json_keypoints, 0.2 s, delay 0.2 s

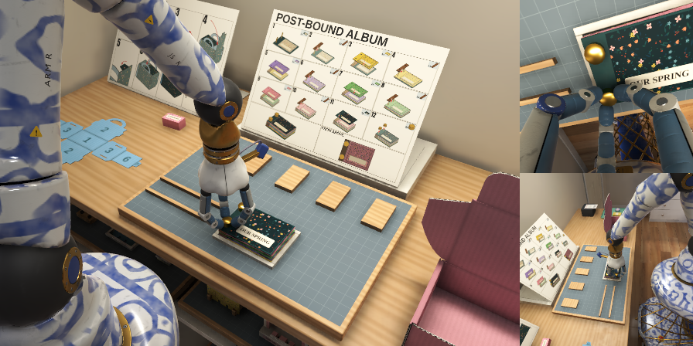R 410 13 69, 0 0 -100, -71 -71 0, 15, tips 0 -14 147, 15 9 147, -13 8 146. Base. Camera -47 -367 658, 65 43 -63, 55 -83 0
{"arm": {"points": [409.9, 12.4, 189.1, 422.3, 24.9, 69.1, 397.6, 0.1, 69.1], "thumb": [0.0, -13.6, 146.6], "index": [15.1, 9.2, 146.8], "middle": [-13.2, 7.6, 146.5]}, "base": [0.0, 0.0, 0.000]}

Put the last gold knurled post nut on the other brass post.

{"arm": {"points": [409.4, 9.8, 188.8, 419.8, 8.2, 68.8, 399.8, 11.9, 68.8], "thumb": [1.0, -6.6, 143.5], "index": [4.7, 4.4, 141.9], "middle": [-6.5, 3.6, 142.3]}}
